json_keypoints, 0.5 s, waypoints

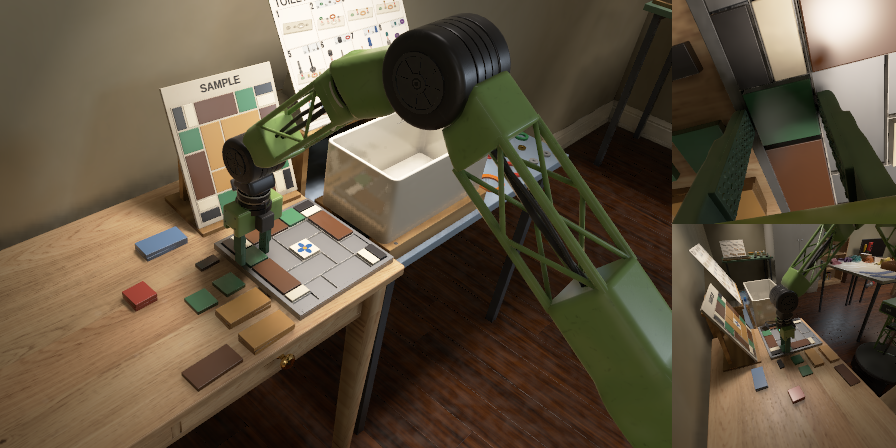R 971 -21 20, 0 0 -100, -6 -100 0, 50. Base. Camera 242 667 890, 48 -63 -61, -74 -66 10
{"arm": {"points": [971.8, -21.6, 139.8, 973.4, 13.8, 19.9, 969.2, -56.4, 19.7]}, "base": [0.0, 0.0, 0.000]}

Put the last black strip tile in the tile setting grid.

{"arm": {"points": [982.8, -12.1, 159.8, 984.7, 23.8, 40.0, 980.2, -46.4, 39.6]}, "base": [0.5, 0.0, 0.000]}
